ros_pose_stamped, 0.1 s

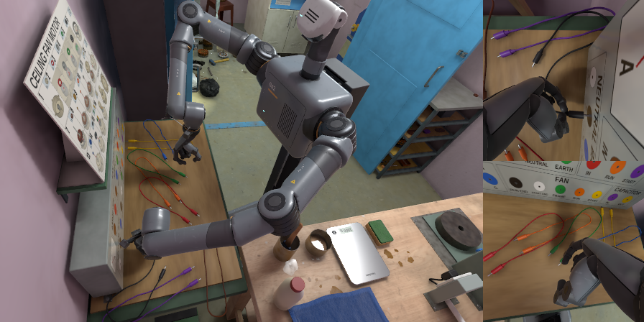R 398 -120 119, -26 49 -84, 61 -59 -53, 18, tips 17 22 107, 26 70 109, 6 44 75, -13 40 67. L 673 88 56, 39 -70 -61, 27 -54 80, 0, tips 15 -36 108, 24 -49 109, 6 -45 64, -14 -43 57. Base. Camera 672 541 951, -42 -53 -74, -87 47 16
right_pose: {position: {x: 0.3983, y: -0.1197, z: 0.1192}, orientation: {x: -0.890, y: -0.354, z: 0.032, w: 0.285}}
right_gripper: {position: 0.0183}
right_thumb: {thumb_x: 0.0168, thumb_y: 0.0222, thumb_z: 0.1072}
right_index: {index_x: 0.0261, index_y: 0.0702, index_z: 0.1091}
right_middle: {middle_x: 0.0056, middle_y: 0.0439, middle_z: 0.0750}
right_ring: {ring_x: -0.0131, ring_y: 0.0402, ring_z: 0.0670}
left_pose: {position: {x: 0.6726, y: 0.0879, z: 0.0559}, orientation: {x: 0.870, y: 0.214, z: 0.118, w: 0.428}}
left_gripper: {position: 0.0000}
left_thumb: {thumb_x: 0.0153, thumb_y: -0.0357, thumb_z: 0.1079}
left_index: {index_x: 0.0241, index_y: -0.0495, index_z: 0.1092}
left_middle: {middle_x: 0.0056, middle_y: -0.0451, middle_z: 0.0642}
left_ring: {ring_x: -0.0135, ring_y: -0.0426, ring_z: 0.0566}
base: {forward: 0.0000, left: 0.0000, turn_left: 0.000}

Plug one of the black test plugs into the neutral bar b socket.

right_pose: {position: {x: 0.3981, y: -0.1195, z: 0.1194}, orientation: {x: -0.890, y: -0.354, z: 0.031, w: 0.285}}
right_gripper: {position: 0.0185}
right_thumb: {thumb_x: 0.0167, thumb_y: 0.0220, thumb_z: 0.1073}
right_index: {index_x: 0.0257, index_y: 0.0703, index_z: 0.1091}
right_middle: {middle_x: 0.0056, middle_y: 0.0439, middle_z: 0.0754}
right_ring: {ring_x: -0.0131, ring_y: 0.0402, ring_z: 0.0671}
left_pose: {position: {x: 0.6748, y: 0.0916, z: 0.0659}, orientation: {x: 0.869, y: 0.214, z: 0.119, w: 0.429}}
left_gripper: {position: 0.0001}
left_thumb: {thumb_x: 0.0183, thumb_y: -0.0428, thumb_z: 0.1048}
left_index: {index_x: 0.0236, index_y: -0.0420, index_z: 0.1042}
left_middle: {middle_x: 0.0056, middle_y: -0.0451, middle_z: 0.0641}
left_ring: {ring_x: -0.0135, ring_y: -0.0426, ring_z: 0.0565}
